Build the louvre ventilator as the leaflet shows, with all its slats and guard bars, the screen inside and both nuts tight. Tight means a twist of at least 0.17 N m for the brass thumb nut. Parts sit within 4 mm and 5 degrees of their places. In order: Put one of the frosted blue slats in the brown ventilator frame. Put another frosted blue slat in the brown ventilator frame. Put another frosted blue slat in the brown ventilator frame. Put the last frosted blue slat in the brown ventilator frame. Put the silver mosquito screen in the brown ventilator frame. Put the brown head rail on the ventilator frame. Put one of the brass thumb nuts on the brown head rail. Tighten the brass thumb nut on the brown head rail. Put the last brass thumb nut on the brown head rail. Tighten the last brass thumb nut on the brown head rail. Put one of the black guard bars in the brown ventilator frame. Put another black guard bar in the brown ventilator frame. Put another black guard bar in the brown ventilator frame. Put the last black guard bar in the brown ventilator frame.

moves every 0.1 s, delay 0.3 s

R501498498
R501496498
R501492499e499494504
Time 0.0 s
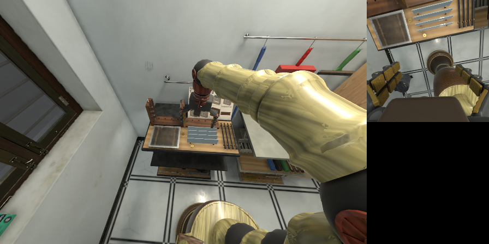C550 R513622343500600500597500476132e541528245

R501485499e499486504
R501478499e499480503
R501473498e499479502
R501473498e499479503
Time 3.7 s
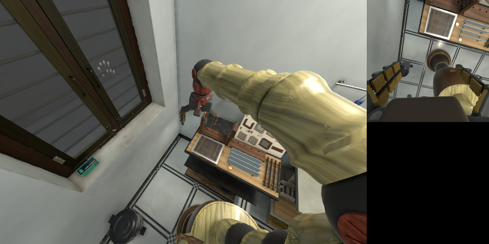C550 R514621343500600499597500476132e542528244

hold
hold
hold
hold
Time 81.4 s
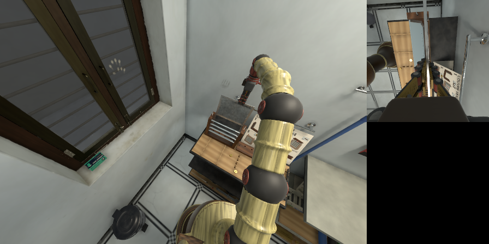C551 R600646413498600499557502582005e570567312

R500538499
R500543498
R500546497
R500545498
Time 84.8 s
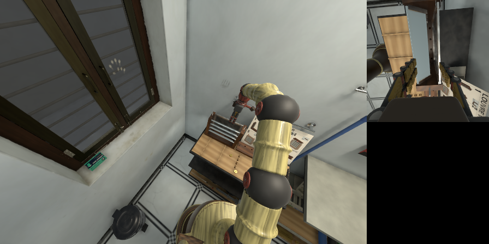C551 R594684404499600500559501581060e569568312

R525484479500500499540
R539479467500500499540
R546480460500500500540
R551487457500499500540
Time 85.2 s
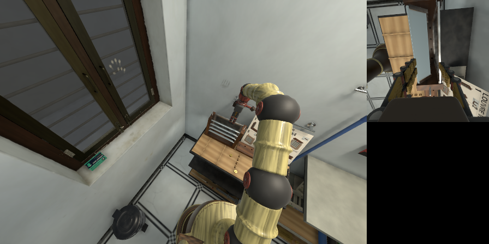C551 R596683403499600500559501581060e570568311

R552495458500499500540
R552501458499500500540
R552503458499500500536
R551507458
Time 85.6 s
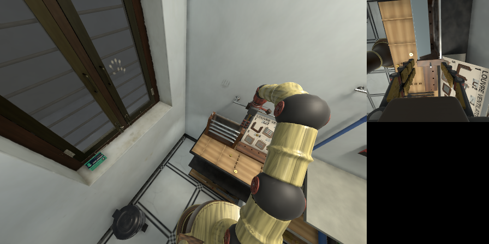C550 R614676388500600501559499581073e576559301

R550514459500499499500
R545527464
R538541472e530521506
R528554481499499499500e529529514
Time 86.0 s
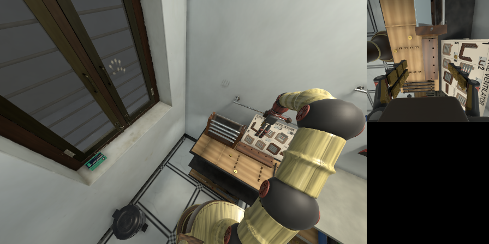C550 R635678371499600501559500581108e586557293

R521560490
R514564494
R511563496
R508560498
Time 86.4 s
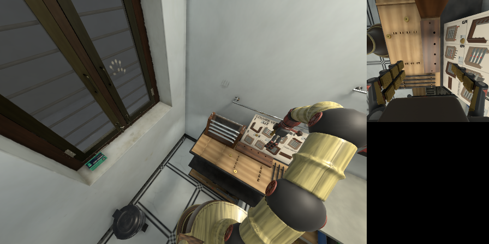C550 R652695360499600501557500582118e597565293

R505558500
R502556503
R500553505
R499542504
